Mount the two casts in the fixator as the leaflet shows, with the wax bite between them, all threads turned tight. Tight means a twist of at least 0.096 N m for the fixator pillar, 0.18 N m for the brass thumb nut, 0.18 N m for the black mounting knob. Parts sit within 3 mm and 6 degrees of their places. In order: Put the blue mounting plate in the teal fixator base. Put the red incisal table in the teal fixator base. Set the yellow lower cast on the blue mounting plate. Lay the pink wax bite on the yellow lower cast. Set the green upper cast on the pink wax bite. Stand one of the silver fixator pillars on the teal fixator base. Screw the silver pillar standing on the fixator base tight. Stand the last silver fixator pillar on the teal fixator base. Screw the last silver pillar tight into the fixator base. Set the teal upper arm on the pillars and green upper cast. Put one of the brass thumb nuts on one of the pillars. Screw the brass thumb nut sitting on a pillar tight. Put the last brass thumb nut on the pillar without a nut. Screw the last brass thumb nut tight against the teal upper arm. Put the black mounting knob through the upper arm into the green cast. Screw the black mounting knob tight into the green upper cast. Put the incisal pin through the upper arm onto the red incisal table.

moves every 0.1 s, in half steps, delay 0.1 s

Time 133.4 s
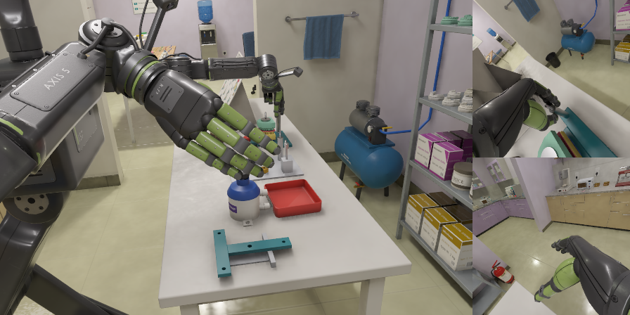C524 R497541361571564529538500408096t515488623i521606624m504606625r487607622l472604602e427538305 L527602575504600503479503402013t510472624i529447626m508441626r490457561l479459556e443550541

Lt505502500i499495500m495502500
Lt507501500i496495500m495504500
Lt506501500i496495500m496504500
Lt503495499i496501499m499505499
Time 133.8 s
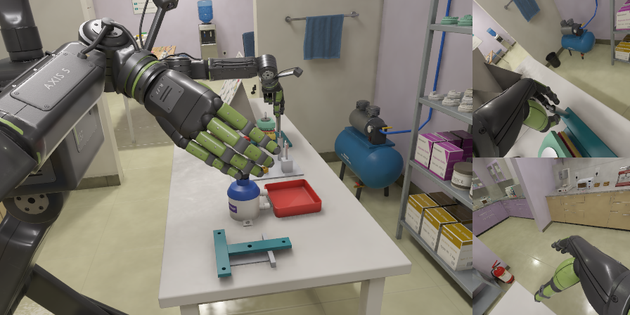C524 R497541362571564529538500408096t515488623i521606624m504606625r487607622l472604602e427538305 L527602575504600503479503402017t516474624i527442626m502443626r490457561l479459556e443550541

Lt501488498i496507498m503508498
Lt500482496i496512497m504510496
Lt496484497i497512497m503505498
hold
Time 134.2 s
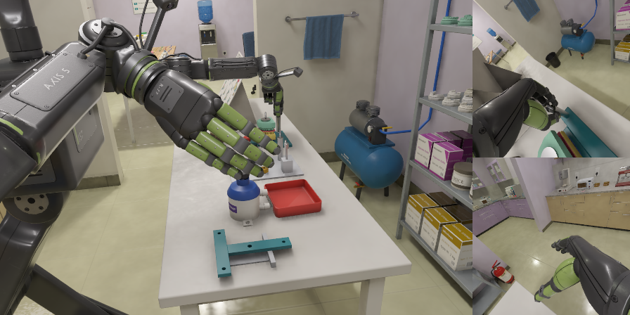C524 R497541362571564529538500408096t515488623i521606624m504606625r487607622l472604602e427538305 L527602575504600503479503402009t518470624i523444625m504448625r490457561l479459556e443550541

Lt496485496i498512496m502503498
Lt497484495
Li499512496
Lt498483495i499512496m501505497
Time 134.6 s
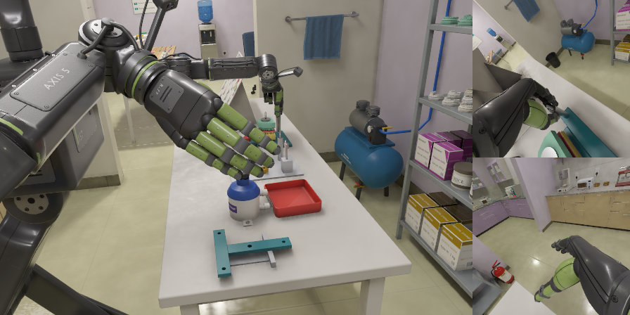C524 R497541361571564529538500408096t515488623i521606624m504606625r487607622l472604602e427538305 L527602575504600503479503402010t515470625i523445626m506446626r490457561l479459556e443550541

Li498512496m501505497
Li497512496m501505497
Lm501506497
Lt500501500i502501500m501500499
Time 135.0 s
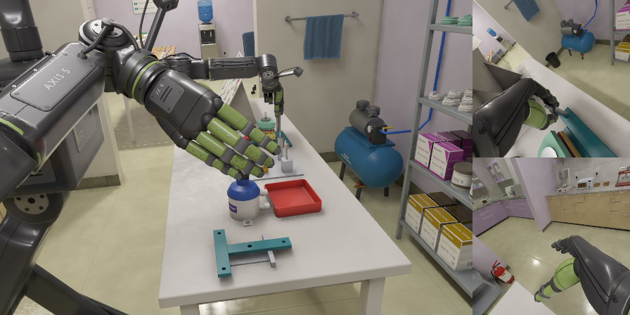C524 R497541361571564529538500408096t515488623i521606624m504606625r487607622l472604602e427538305 L527602575504600503479503402008t511469624i525448626m508444626r490457561l479459556e443550541

Lt500503500i504499500m499497499
Lt499505500i504497500m497496499
Lt501503500m496498500
Lt503503500i500496500m495501500
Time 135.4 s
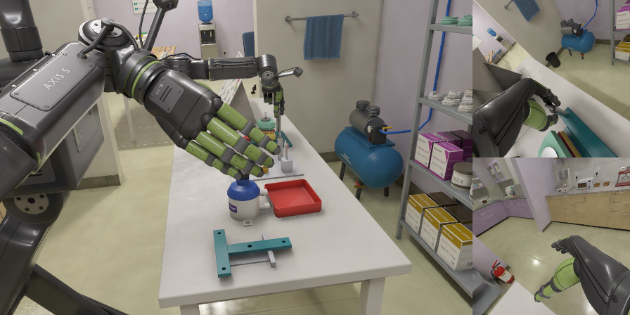C524 R497541362571564529538500408096t515488623i521606624m504606625r487607622l472604602e427538305 L527602575503600503479503402015t510473624i529447626m507440625r490457561l479459556e443550541

Lt507501500i497495500m495504500
Lt507500500i496495500m495505500
Lt505497500i496498500m498504500
Lt502491499i496505499m502506499
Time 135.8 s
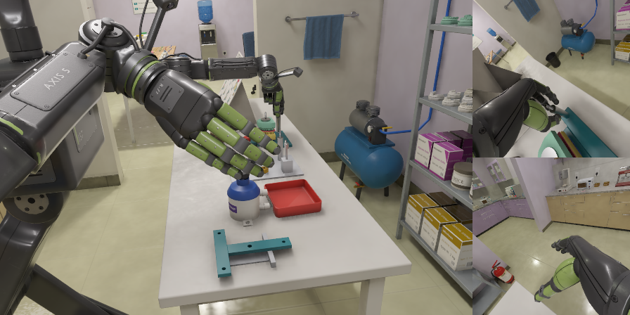C524 R497541362571564529538500408096t515488623i521606624m504606625r487607622l472604602e427538305 L527602575504600503479503402017t517474624i526441626m501444626r490457561l479459556e443550541

Lt500484497i496511497m504509497
Lt499482495i497512496m504509496
Lt496485496i498512496m502504498
Lm501503499
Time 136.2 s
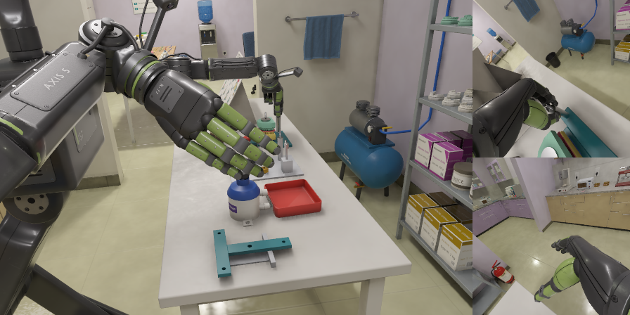C524 R497541362571564529538500408096t515488623i521606624m504606625r487607622l472604602e427538305 L527602575503600503479503402008t518470624i523444625m505448625r490457561l479459556e443550541

Lt495485496m501503499
Lt496484495i498512496m502503498
hold
Lt498483495i498512496
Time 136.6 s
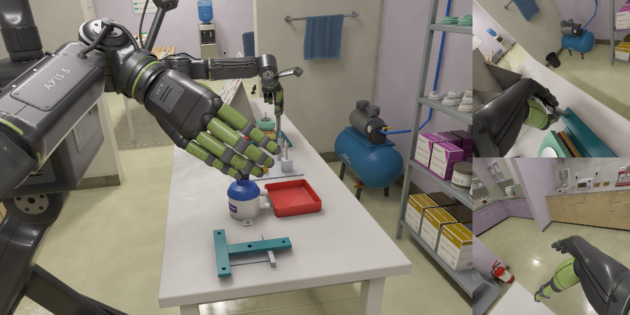C524 R497541361571564529538500408096t515488623i521606624m504606625r487607622l472604602e427538305 L527602575504600503479503402009t514470625i524446626m507445626r490457561l479459556e443550541

Lm501505497
Lt500483495i497512496
hold
Lt499501500i503500500m499498499
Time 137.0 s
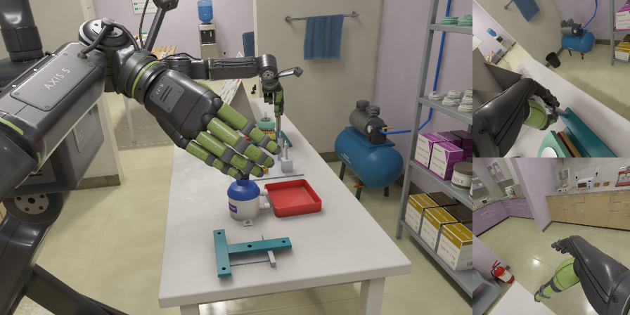C524 R497541362571564529538500408096t515488623i521606624m504606625r487607622l472604602e427538305 L527602575504600503479503402009t511469624i526448626m509443626r490457561l479459556e443550541

Lt499504500i504497500m497496499
Lt500504500i504497500
Lt502503500i501496500m496499500
Lt506502500i498495500m495502500
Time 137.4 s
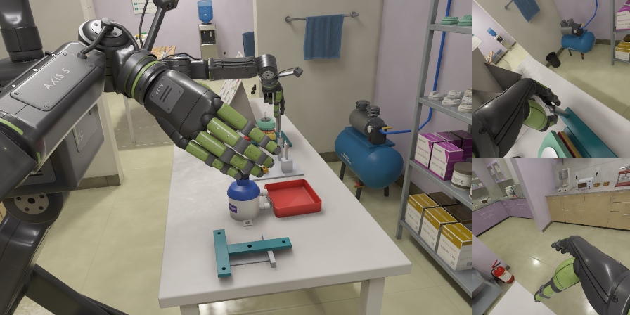C524 R497541362571564529538500408096t515488623i521606624m504606625r487607622l472604602e427538305 L527602575504600503479503402015t510473624i530446626m506440625r490457561l479459556e443550541

Lt508501500i496495500m495505500
Lt506499500i496497500m497505500
Lt503494499i496502499m500506499
Lt500486498i496508498m503508498
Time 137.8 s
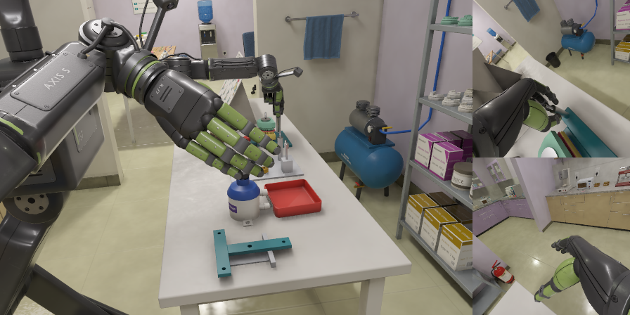C524 R497541362571564529538500408096t515488623i521606624m504606625r487607622l472604602e427538305 L527602575504600503479503402016t518474624i525441626m501445625r490457561l479459556e443550541

Lt499482496i496512497m504510497
Lt495485496i497512496m503505498
Li498512496m502503499
Lt496485496i499512496
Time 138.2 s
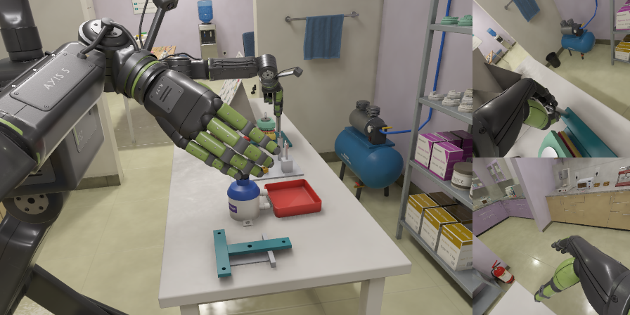C524 R497541362571564529538500408096t515488623i521606624m504606625r487607622l472604602e427538305 L527602575504600503479503402009t517470624i522444626m505448625r490457561l479459556e443550541

Lt496484495m501503498
Li499512496m502504497
Lt497483495m502504497
Li498512496
